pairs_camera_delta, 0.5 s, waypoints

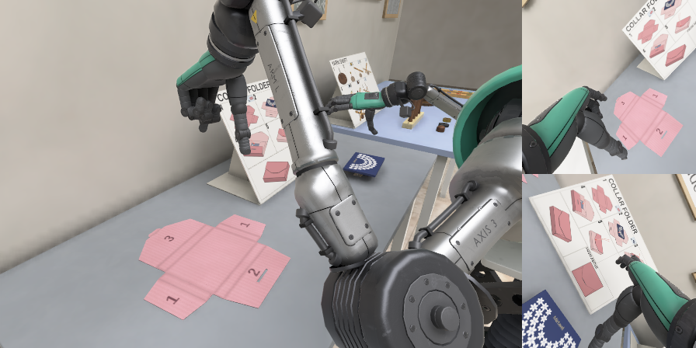R 279 -154 1007, -24 59 77, -93 -36 -2, 96, tips 15 -36 106, 21 130 107, 4 130 108, -13 131 105, -31 125 83. L -60 -60 486, -1 89 46, 64 36 -69, 72, tips 15 12 123, 16 -106 124, 6 -44 75, -10 -40 66, -21 -39 59. Base. Camera 1289, 1 -89 -46

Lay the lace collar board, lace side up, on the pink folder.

R: position x=+83 y=+71 z=-4 rotation rx=-25.5 ry=+18.4 rz=+0.0 thumb thumb_x=+0 thumb_y=+0 thumb_z=+0 index index_x=+0 index_y=+0 index_z=+0 middle middle_x=+0 middle_y=+0 middle_z=+0 ring ring_x=+0 ring_y=+0 ring_z=+0 little little_x=+0 little_y=+0 little_z=+0 | L: position x=+0 y=+0 z=+0 rotation rx=+0.0 ry=+0.0 rz=+0.0 grip=-1 thumb thumb_x=+0 thumb_y=+0 thumb_z=+0 index index_x=+0 index_y=+0 index_z=+0 middle middle_x=+0 middle_y=+0 middle_z=+0 ring ring_x=+0 ring_y=+0 ring_z=+0 little little_x=+0 little_y=+0 little_z=+0
